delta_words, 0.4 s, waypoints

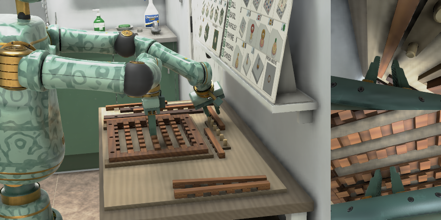R -70 553 1668, 2 100 2, -12 -2 99, 20. L 139 571 1899, 23 82 53, -93 34 -11, 27. Base. Camera 606, -2 28 96, 100 5 0

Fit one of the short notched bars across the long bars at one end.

R down 12 tipaway 0 close 20 L right 0 B500500500
